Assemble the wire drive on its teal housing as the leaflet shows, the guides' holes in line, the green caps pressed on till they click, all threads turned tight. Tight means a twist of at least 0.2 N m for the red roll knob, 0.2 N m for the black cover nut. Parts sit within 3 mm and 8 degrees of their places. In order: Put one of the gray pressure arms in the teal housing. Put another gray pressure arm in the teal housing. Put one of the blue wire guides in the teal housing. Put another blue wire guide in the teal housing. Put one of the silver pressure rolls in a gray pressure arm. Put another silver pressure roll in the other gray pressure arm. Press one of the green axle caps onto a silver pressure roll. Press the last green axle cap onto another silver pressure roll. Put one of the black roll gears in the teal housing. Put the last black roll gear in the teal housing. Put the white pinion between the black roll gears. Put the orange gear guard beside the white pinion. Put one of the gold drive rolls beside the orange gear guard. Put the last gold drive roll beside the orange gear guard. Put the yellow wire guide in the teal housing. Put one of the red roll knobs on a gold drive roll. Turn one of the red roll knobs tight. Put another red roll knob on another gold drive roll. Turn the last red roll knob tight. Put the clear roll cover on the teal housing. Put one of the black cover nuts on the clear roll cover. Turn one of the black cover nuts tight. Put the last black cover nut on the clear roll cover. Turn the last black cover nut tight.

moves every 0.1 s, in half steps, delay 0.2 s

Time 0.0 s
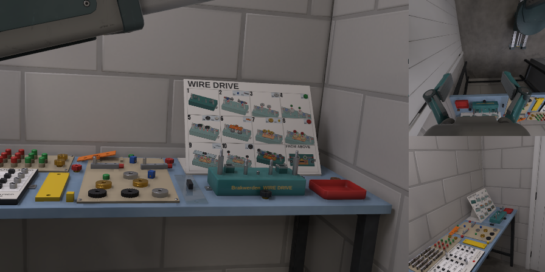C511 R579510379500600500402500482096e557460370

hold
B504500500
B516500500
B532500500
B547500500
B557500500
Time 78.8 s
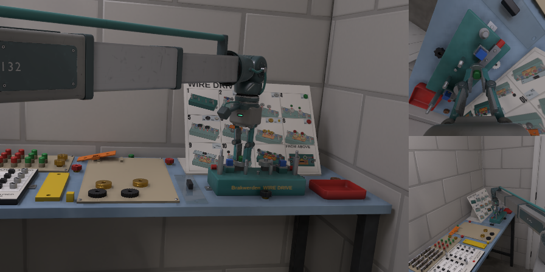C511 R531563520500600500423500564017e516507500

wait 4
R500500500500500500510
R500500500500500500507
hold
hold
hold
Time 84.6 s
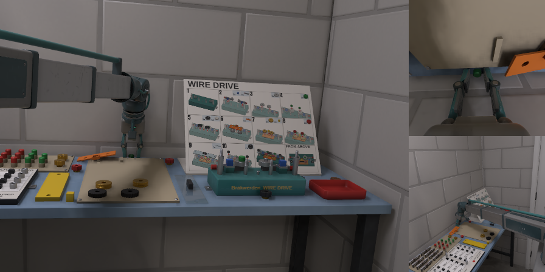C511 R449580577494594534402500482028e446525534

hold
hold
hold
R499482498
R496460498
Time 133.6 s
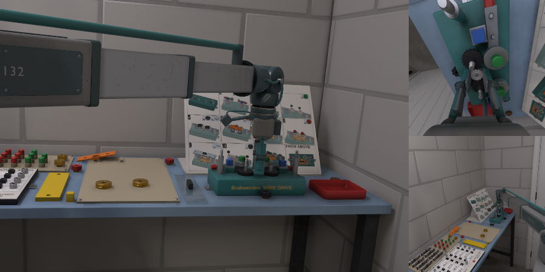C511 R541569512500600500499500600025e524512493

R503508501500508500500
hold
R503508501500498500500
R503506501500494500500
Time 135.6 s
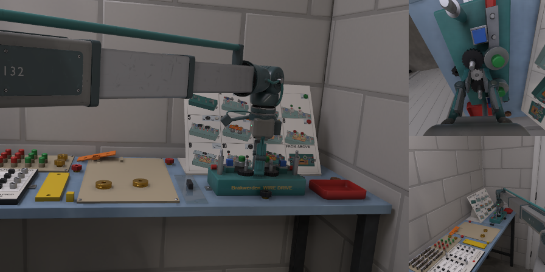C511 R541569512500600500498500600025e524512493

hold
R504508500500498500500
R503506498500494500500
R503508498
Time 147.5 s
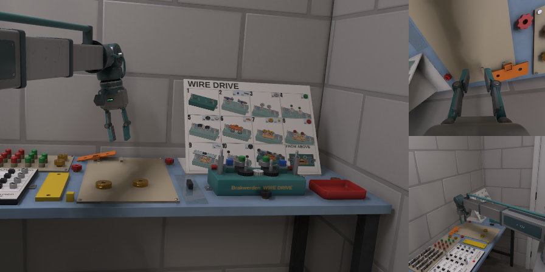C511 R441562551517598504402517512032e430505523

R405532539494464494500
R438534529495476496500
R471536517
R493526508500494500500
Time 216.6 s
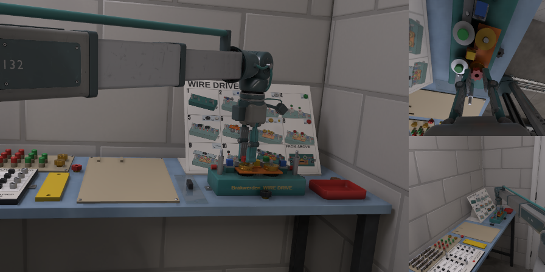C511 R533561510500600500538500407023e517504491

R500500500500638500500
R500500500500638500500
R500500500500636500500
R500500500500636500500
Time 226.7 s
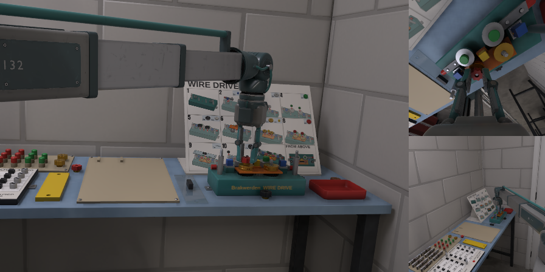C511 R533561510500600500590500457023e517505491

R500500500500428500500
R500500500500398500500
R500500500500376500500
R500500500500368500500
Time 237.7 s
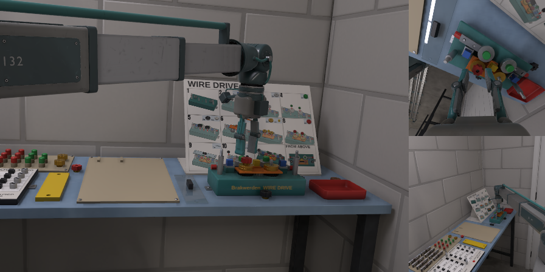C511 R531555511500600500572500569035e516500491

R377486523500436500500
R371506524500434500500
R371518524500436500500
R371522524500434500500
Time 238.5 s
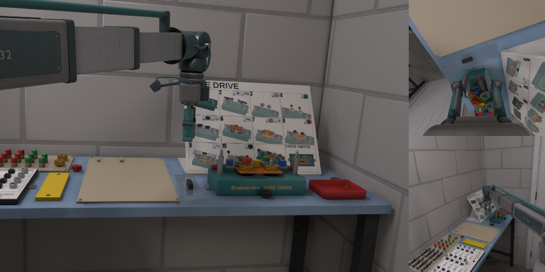C511 R492551518501600500505500600035e482496496

R368524523500436500500
R368524523500434500500
R370524522500434500500
R371522524501434502500
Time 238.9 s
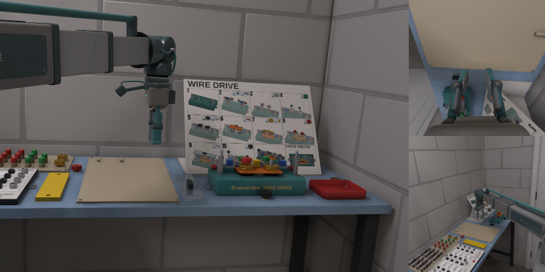C511 R466556523501600500463501593035e457500499

R371522524501436502500
R371524524501436502500
R371526524500436500500
R372528523500436500500
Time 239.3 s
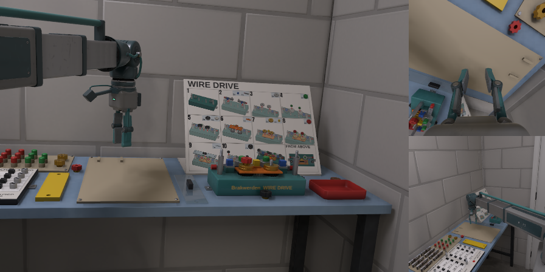C511 R444560527500600500430500572035e438504502

R383530522500440500500
R400534519501446502500
R429536513501464502500
R458536508499480503500
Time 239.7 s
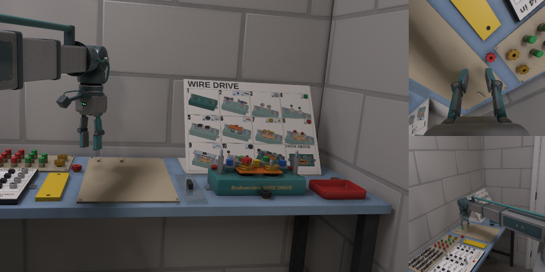C511 R426564530501600500411501546035e424507505

R480524502
R494514501500498500500
hold
hold
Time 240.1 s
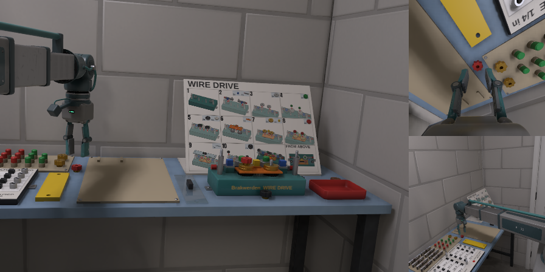C511 R418570532500600500406500534035e416512507

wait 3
R500512500
R498526501
R498534501
R498534501
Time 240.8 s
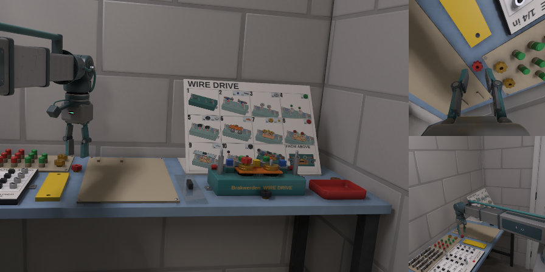C511 R418571532500600500406500534035e416514507

R500528500
R500524500
R500520500
R500514500
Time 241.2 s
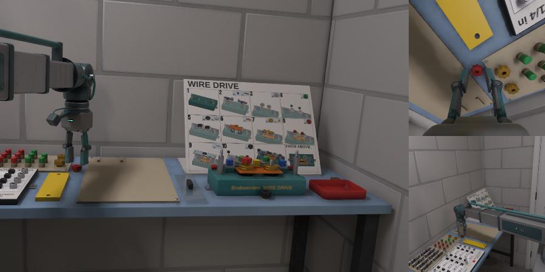C511 R418576532500600500406500534035e416518507

R500508500
hold
R500500500500500500483
R500500500
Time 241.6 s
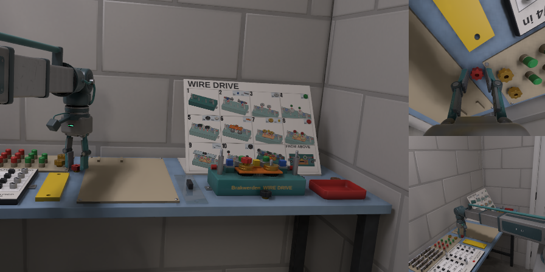C511 R418579532500600500406500534035e416520507

hold
hold
hold
hold
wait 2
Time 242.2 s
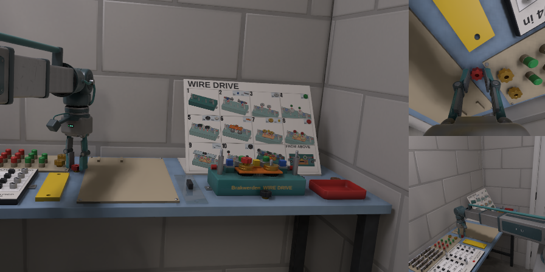C511 R418579532500600500406500534025e416520507

hold
R500500500500500500493
R500500500500500500504
hold
hold
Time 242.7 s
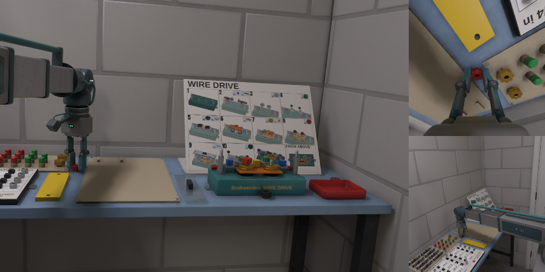C511 R418579532500600500406500534023e416520507

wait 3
R500482500500496500500
R504460500500490500500
R515428498500474500500
R532408495498460501500
R560404493498446501500
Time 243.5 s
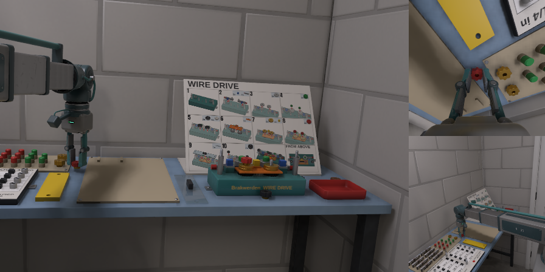C511 R418575532500600500405500531023e416518507

R588414488500440500500
R613440483500436500500
R628462481500436500500
R637480481500436500500
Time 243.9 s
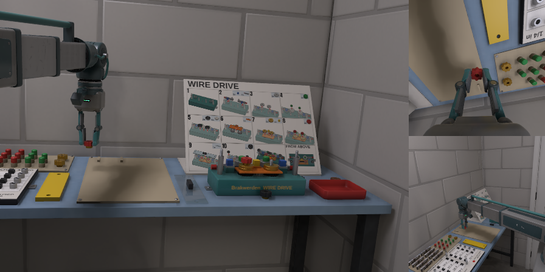C511 R432558530500600500400500496023e428502505

R640488482500436500500
R640492482500436500500
R639492480499436498500
R639494480501436497500
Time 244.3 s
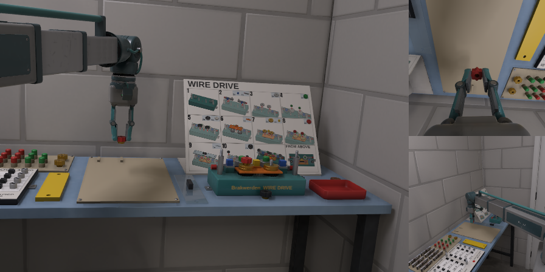C511 R452556527499600500407499463023e443500503

R639492480501436497500
R640494482500434500500
R640492482500434500500
R640494482500436500500
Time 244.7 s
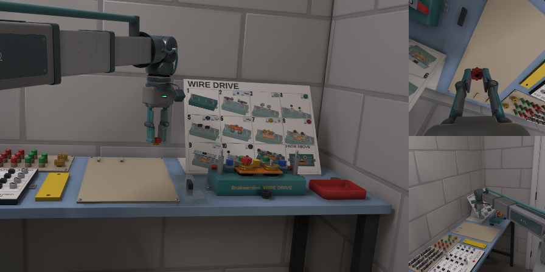C511 R476555524500600500427500432023e464499501

R639492480501436497500
R639494480501436497500
R639494480499436498500
R640494482500436500500
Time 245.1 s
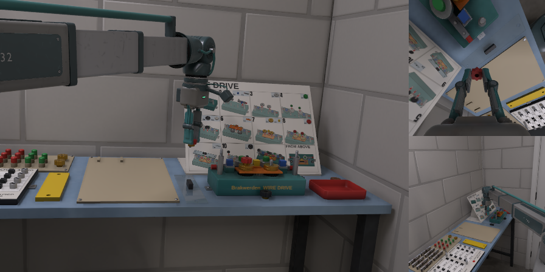C511 R500553520499600500458500409023e485498499

R638492483500436500500
R638494483500434500500
R637496481500436500500
R630502480499440498500
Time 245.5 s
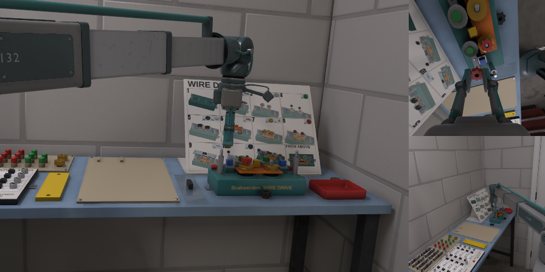C511 R523552517499600500495500400023e506497497

R616510484502446499500
R584520489502462499500
R552526493502478499500
R523522496
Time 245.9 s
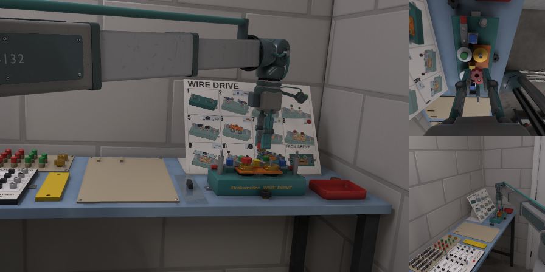C511 R546553514499600500532500405023e530498495

R508512498499498498500
hold
hold
hold
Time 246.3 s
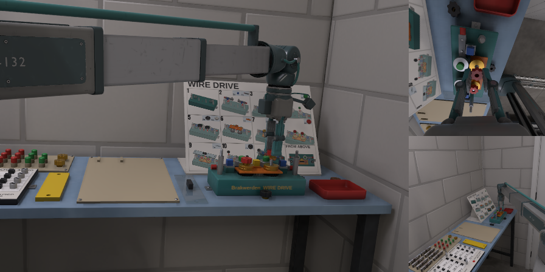C511 R549556513500600500535500406023e533500495

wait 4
R498502501
R498506501
R498510501
R500512500
R500512500
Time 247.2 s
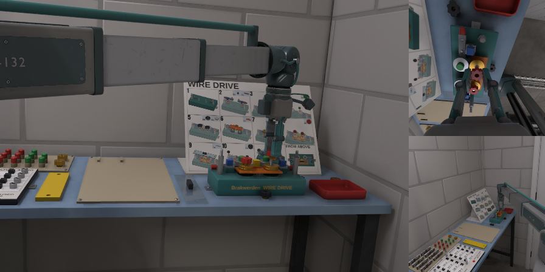C511 R549557513500600500535500406023e533501495

R500512500
R500512500
R500512500
R500510500
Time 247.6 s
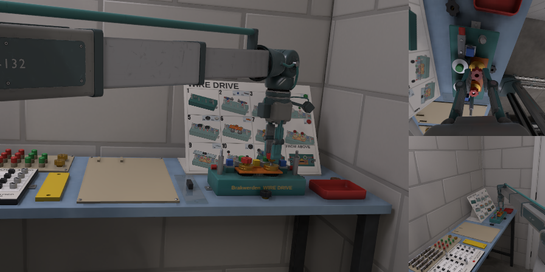C511 R549559513500600500535500406023e532502495

hold
hold
R500504500500516500490
R500504500500536500500
R500504500500574500500
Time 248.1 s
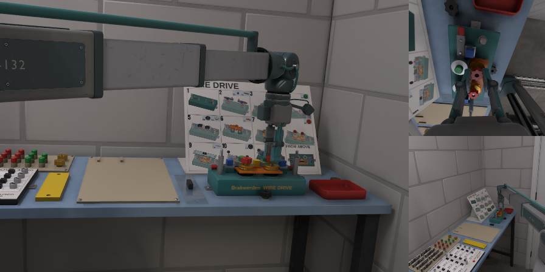C511 R549560513500600500535500406023e533504495

R500504500500608500500
R500504500500632500500
R500504500500640500500
R500504500500642500500
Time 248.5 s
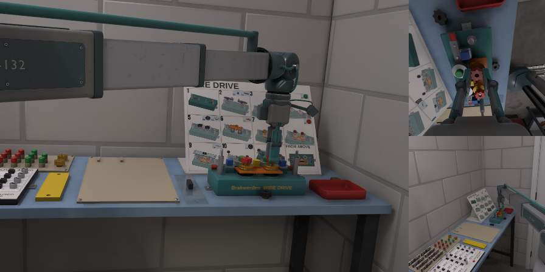C511 R549560513500600500501500400023e533504495

R500504500500642500500
R500504500500644500500
R500504500500644500500
R500504500500644500500
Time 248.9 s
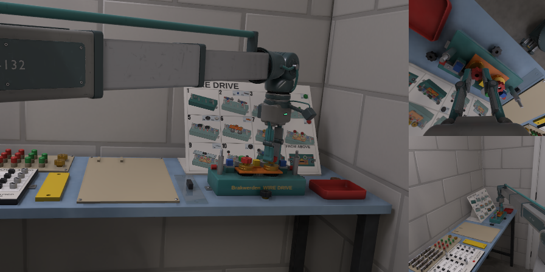C511 R549560513500600500421500439023e532504495

R500504500500642500500
R500504500500642500500
R500504500500642500500
R500504500500644500500
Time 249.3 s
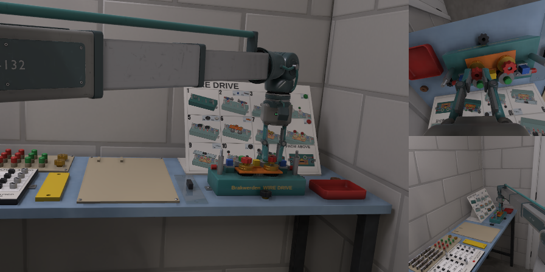C511 R549560513500600500400500508023e532504495

R500504500500644500500
R500504500500644500500
R500504500500644500500
R500504500500644500500
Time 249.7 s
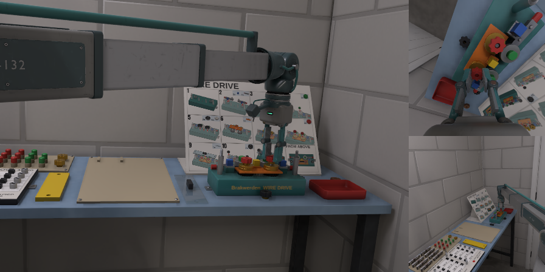C511 R549560513500600500447500585023e532504495

R500504500500642500500
R500504500500642500500
R500504500500642500500
R500504500500644500500
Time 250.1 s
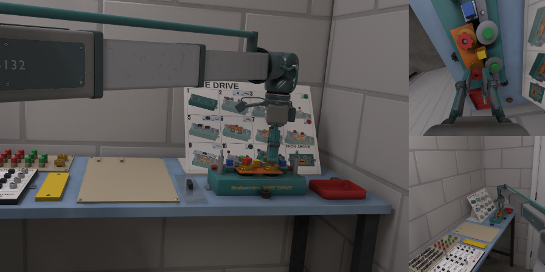C511 R549560513500600500517500598023e532504495

R500504500500644500500
R500504500500644500500
R500504500500644500500
R500504500500642500500
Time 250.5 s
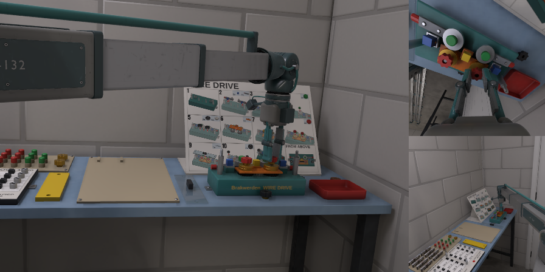C511 R549560513500600500584500553023e533504495

R500504500500636500500
R500504500500596500500
R500504500500552500500
hold
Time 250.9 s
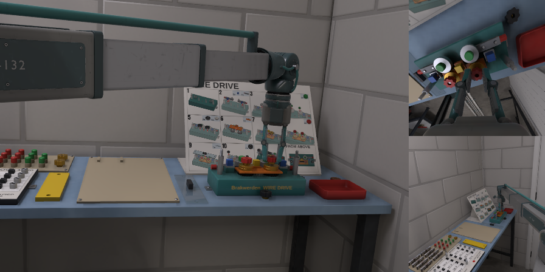C511 R549560513500600500594500466023e533504495

hold
hold
R500500500
hold
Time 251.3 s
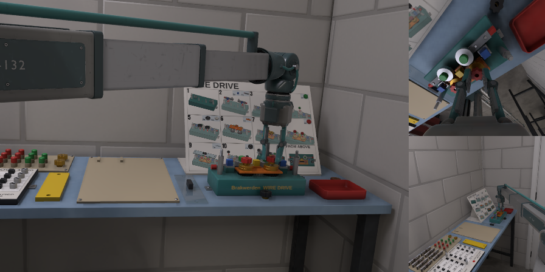C511 R549560513500600500588500453023e533504495

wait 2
R500502500500486500510
R500504500500464500506
R500504500500428500500
R500502500500396500500
R500500500500374500500
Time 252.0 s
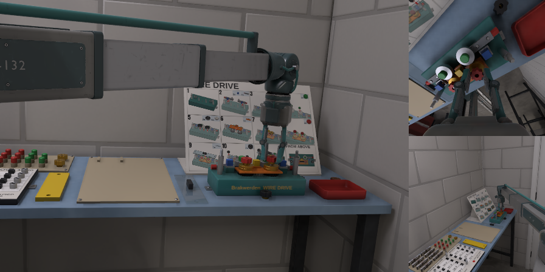C511 R549561513500600500595500470033e533504495

R500500500500366500500
R500500500500364500500
R500500500500362500500
R500500500500362500500
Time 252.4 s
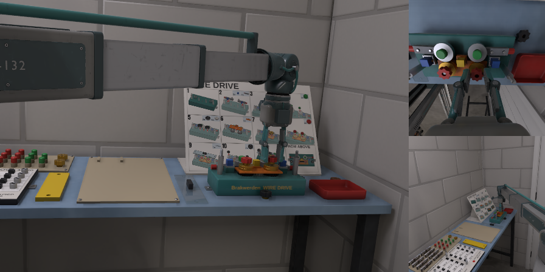C511 R549561513500600500590500543029e532504495

R500500500500362500500
R500500500500364500500
R500500500500364500500
R500500500500364500500
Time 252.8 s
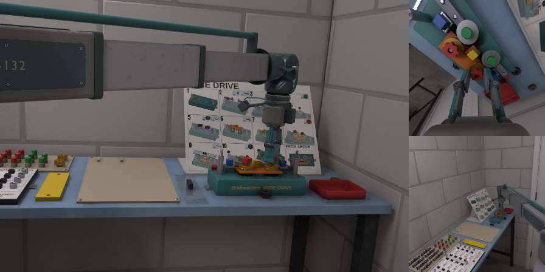C511 R549561513500600500540500592029e532504495

R500500500500362500500
R500500500500362500500
R500500500500362500500
R500500500500364500500
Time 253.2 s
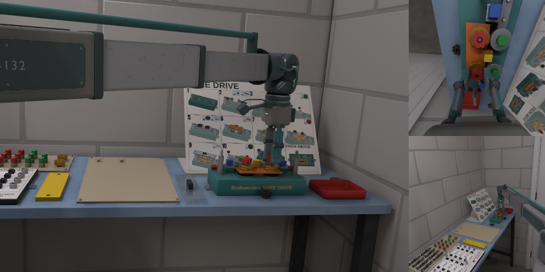C511 R549561513500600500462500592029e532504495

R500500500500364500500
R500500500500364500500
R500500500500362500500
R500500500500362500500
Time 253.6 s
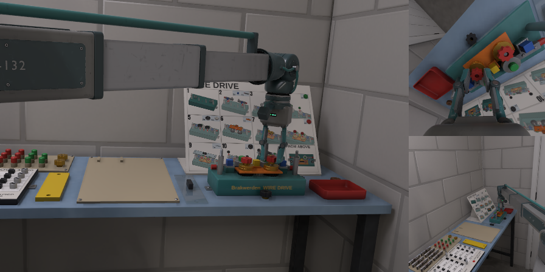C511 R549561513500600500407500536029e533504495

R500500500500362500500
R500500500500364500500
R500500500500364500500
R500500500500364500500
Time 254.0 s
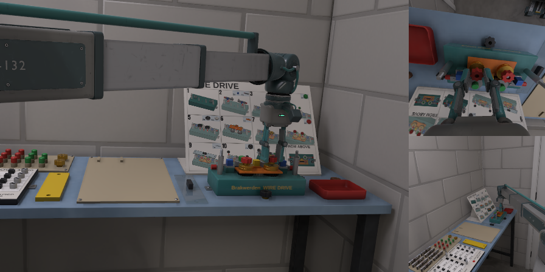C511 R549561513500600500410500457029e533504495

R500500500500362500500
R500500500500362500500
R500500500500362500500
R500500500502364499500
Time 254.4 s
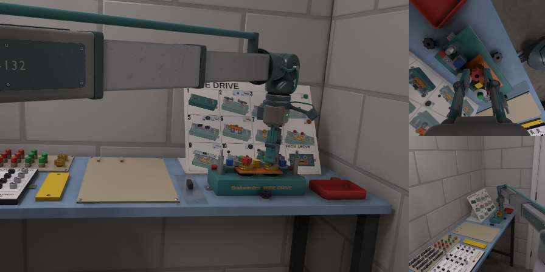C511 R549561513499600500468500405029e533504495

R500500500502372499500
R500500500500408500500
hold
R500500500500484500500
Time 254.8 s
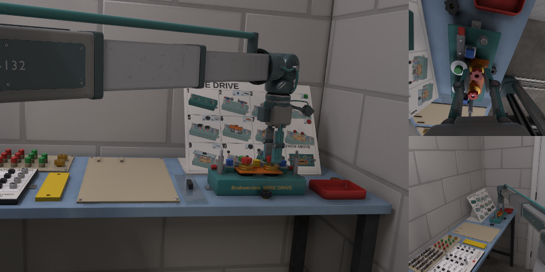C511 R549561513500600500544500410029e533504495

hold
hold
R500500500500516500471
R500500500500536500500
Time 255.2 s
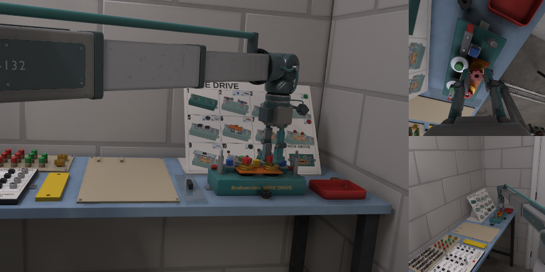C511 R549561513500600500556500417029e533504495

R500500500500572500500
R500500500500604500500
R500500500500626500500
R500500500500636500500
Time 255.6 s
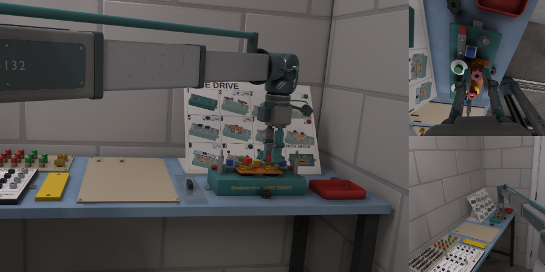C511 R549561513500600500524500403024e532504495

R500500500500638500500
R500500500500638500500
R500500500500636500500
R500500500500636500500
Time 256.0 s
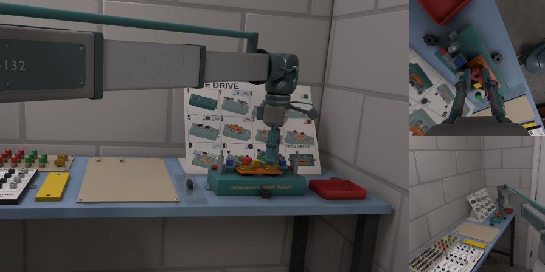C511 R549561513500600500456500410023e532504495

R500500500500636500500
R500500500500638500500
R500500500500638500500
R500500500500638500500
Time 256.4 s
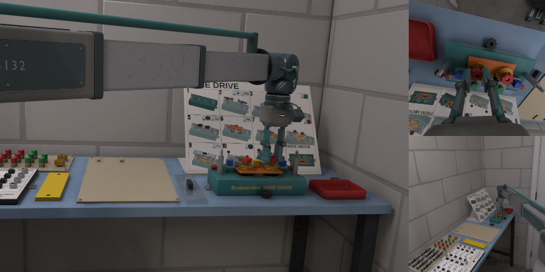C511 R549561513500600500405500469023e532505495

R500500500500638500500
R500500500500636500500
R500500500500636500500
R500500500500636500500
